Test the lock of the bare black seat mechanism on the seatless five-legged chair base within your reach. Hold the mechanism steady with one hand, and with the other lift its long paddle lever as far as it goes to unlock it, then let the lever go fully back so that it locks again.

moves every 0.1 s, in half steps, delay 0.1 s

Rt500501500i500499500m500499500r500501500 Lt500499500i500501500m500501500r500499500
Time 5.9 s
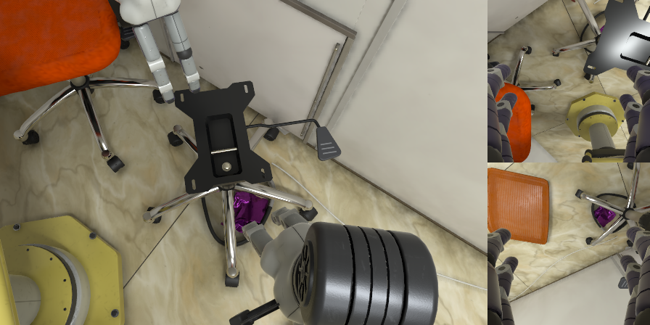C570 R524656251500600500456500590202t529383735i529616735m471616735r471384735e503596138 L455656374500600500544500410202t529617735i529383735m471383735r471617735e356596435

R502502501t500512500i500488500m500488500r500512500 L501500498500498500500t500488500i500512500m500512500r500488500
R504504505503496499500 L505500496500496500500
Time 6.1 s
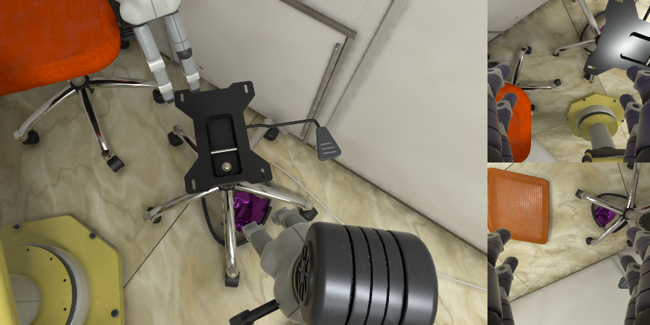C570 R524656251500600500456500590202t529384735i529616735m471615735r471385735e503596138 L455656374500600500544500410202t529616735i529384735m471384735r471616735e356596435

R512510511506492497500t500510500i500489500m500489500r500511500 L510498490500492500500t500490500i500511500m500511500r500489500
R518516517510488494500t500506499i500490499m500490499r500510499 L513498484500486500500t500494500i500511500m500511500r500489500
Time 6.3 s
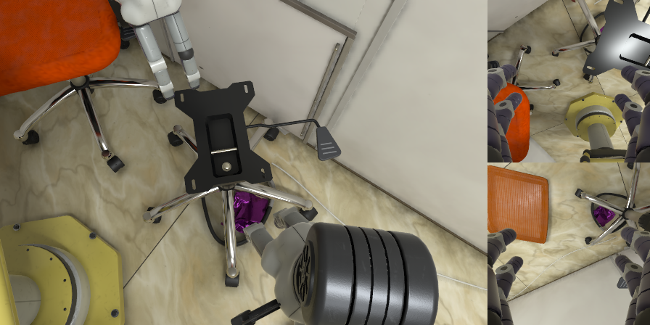C570 R524656252501600501454499589185t529395735i529605735m471605735r471395735e503596138 L455656374500600500546500411185t529605735i529395735m471395735r471605735e357596435

R525524521514484492500t500505500i500489500m500489500r500511500 L519496478500480500500t500495500i500511500m500511500r500489500
R532530529517478489500t500506500i500489500m500489500r500511500 L525494471502472501500t500494500i500511500m500511500r500489500
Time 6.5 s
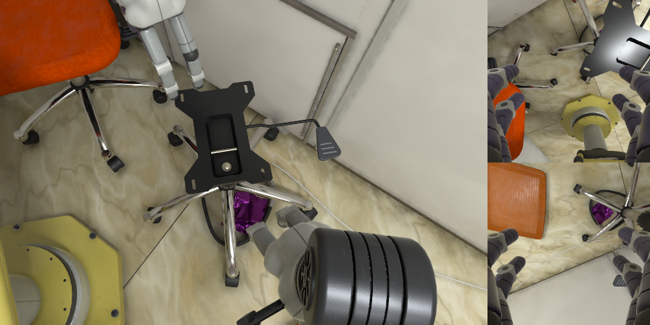C570 R527658255503600505450497586175t529398735i529599735m471599735r471401735e504598137 L457656372500600500552500414175t529602735i529401735m471401735r471599735e358595434

R538534535521476487500t500507500i500488500m500489500r500511500 L530494466503468499500t500493500i500504500m500504500r500496500
R542536539524474486500t500508500i500489500m500489500r500511500 L534496464501468498500t500492500i500504500m500504500r500496500e527472467
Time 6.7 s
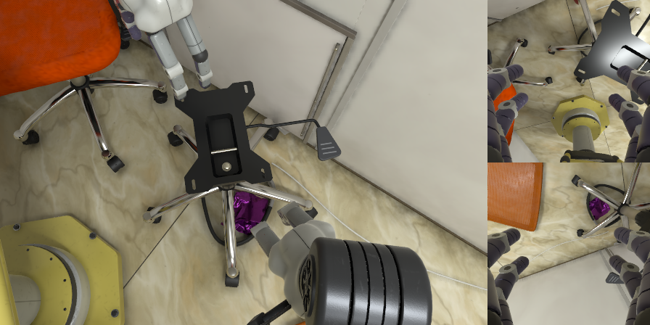C570 R532663259506599513440493580161t529403735i529590735m471591735r471409735e506603134 L461655368499600501564501423164t529597735i529408735m471408735r471592735e364592429

R541538541527472485500t500508500i500489500m500489500r500511500 L534496464501466498500t500492500i500503500m500503500r500496500
R542542539527472485500t500509500i500489500m500489500r500511500e509550464 L535496462501466498500t500500501i500508501m500508501r500492501
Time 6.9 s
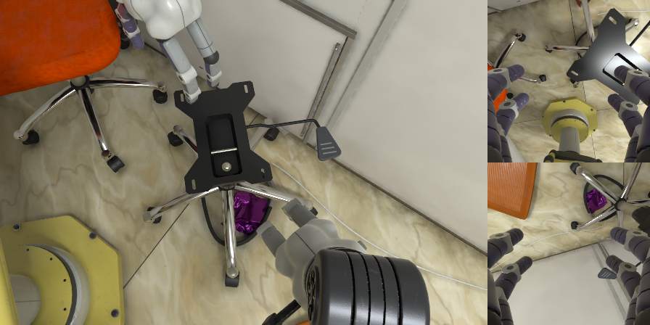C570 R535665263508598520434491574152t529407735i529585735m471585735r471415735e506606133 L464655365499600501571501429159t529593735i529408735m471408735r471592735e365590428

R541540541527472485500t500509500i500488500m500488500r500512500e507550463 L535498462501466498500t500490501i500524501m500524501r500476501
R540540543527472485500t500509500i500488500m500489500r500511500e507554463 L533498461499466497500t500498500i500506500m500506500r500494500
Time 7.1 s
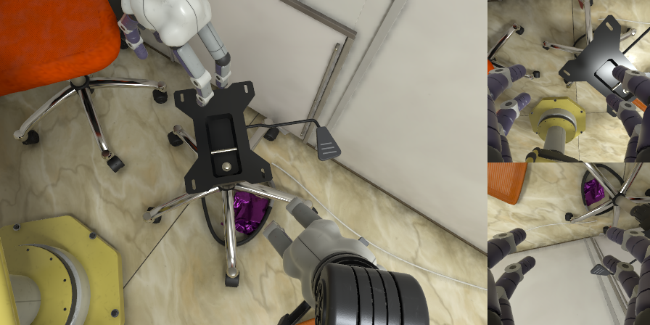C570 R539670268510595529426488566140t529413735i529578735m471579735r471421735e508611131 L467654361499600502580502440153t529592736i529413735m471413735r471587735e369587423

R540542543527474485500t500509500i500488500m500488500r500512500 L535500462499466497500t500483500i500520500m500520500r500480500
R539544545527472485500t500510500i500488500m500488500r500512500 L535502462501466498500t500503499i500486499m500486499r500514499
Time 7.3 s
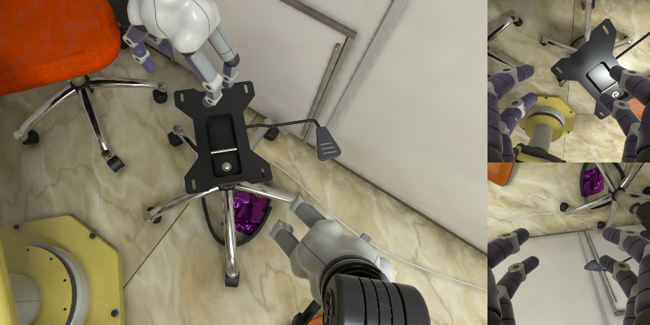C570 R545675275511591540417487554124t529420735i529569735m471570735r471430735e510619127 L472654356499600502589502454135t529584736i529424736m471424736r471576736e374583417

R537542545527472485500t500510500i500488500m500488500r500512500 L534502464501466498500
R534542546527474485500t500510500i500488500m500488500r500512500 L533502461501466498500t500509499m500484499
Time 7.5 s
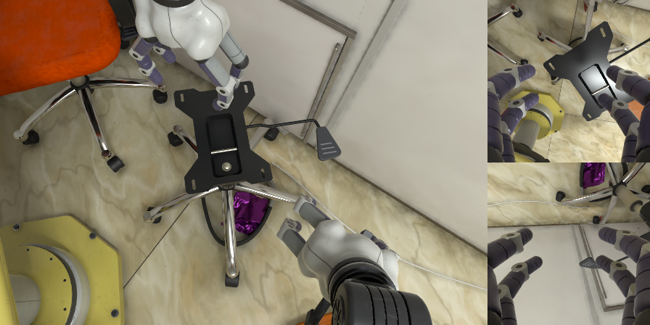C570 R548680280510587548411487543110t529427735i529562735m471563735r471437735e511625126 L476654352498600503594502466143t529586735i529417736m471417736r471583736e378582413

R533542548528474486500t500511500i500488500m500488500r500512500 L534506464499466497500i500494499e526482462
R530542549528474486500t500511500i500495500m500495500r500505500 L534512464499468497500e529492468
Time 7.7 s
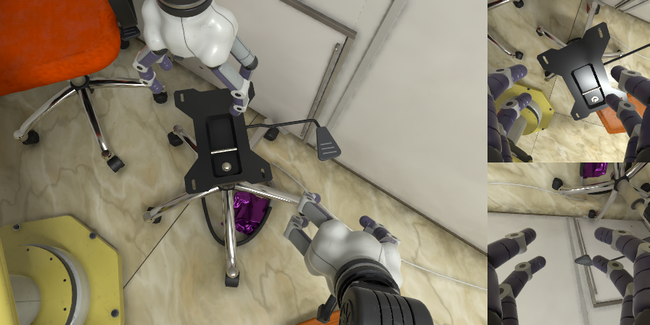C570 R551684286509582557406487533096t529433735i529555735m471556735r471444735e513631126 L479655348498600503598502479151t529588735i529412735m471412735r471588735e382580409

R528544552528474483500t500512500i500495500m500495500r500505500 L533514466499468497500e536512481
R524544552527474485500t500512500i500498500 L529520468501468498500e536516484
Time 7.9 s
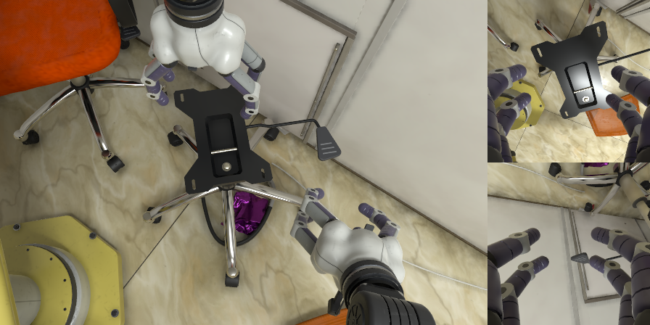C570 R554687290507578563404489524088t529439735i529553735m471553735r471447735e513634125 L482656345498600503599502489152t529589735i529411735m471412735r471589735e383579407

R515538547523476487500t500503500i500493499m500493499r500507499 L523524474501470498500e527510485
R511530543522480489500t500512497i500479495m500478495r500522495 L518526480501474498500e517502486
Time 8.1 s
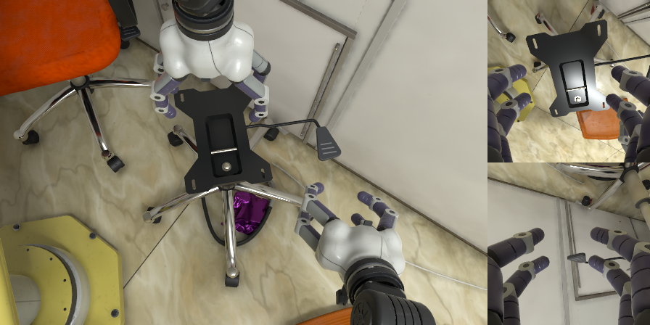C570 R556692296503572569401492513079t529446735i529551735m471551735r471449735e515641126 L485658342498600503600502501152t529589735i529411735m471412735r471589735e388581405

R504526539519484490500t500506499i500493499m500493499r500507499 L511528488499480497500e509500491
R502526529514488492500t500503500i500506501m500506501r500494501 L507524492499484497500
